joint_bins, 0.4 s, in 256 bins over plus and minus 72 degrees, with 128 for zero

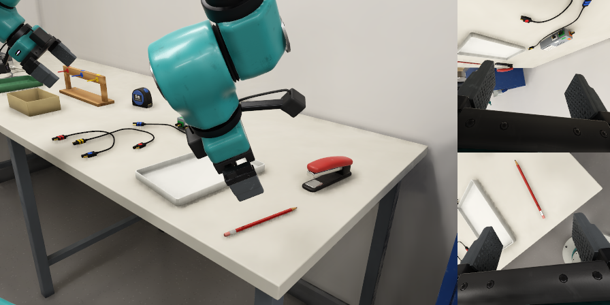R joints 31 4 133 109 -3 89, 397 -423 970, 54 -12 -83, -72 -58 -39, 94. L joints -8 25 109 35 21 75, 606 149 1014, 43 -55 -72, 90 31 30, 94. Camera -87 -621 1214, 84 38 -40, 42 -91 2

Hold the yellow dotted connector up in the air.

127 130 127 124 134 129 137 128 129 126 125 132 124 140
